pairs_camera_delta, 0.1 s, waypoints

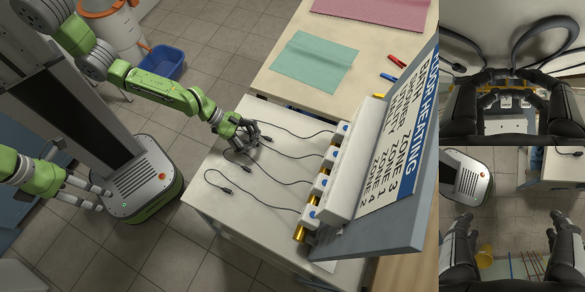R -339 108 595, 27 39 88, 87 29 -39, 126, tips 18 -74 147, 18 74 147, -18 74 147, -18 -74 147. L 122 -11 807, 81 50 31, 37 -84 39, 8, tips 18 13 132, 18 -11 132, -18 -5 129, -18 6 129. Camera 748, -10 -45 -89

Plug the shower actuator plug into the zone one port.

R: position x=+0 y=-1 z=+0 | L: position x=+3 y=-32 z=-63 grip=-8 thumb thumb_x=+0 thumb_y=-14 thumb_z=-9 index index_x=+0 index_y=+20 index_z=-13 middle middle_x=+0 middle_y=+15 middle_z=-11 ring ring_x=+0 ring_y=-15 ring_z=-10
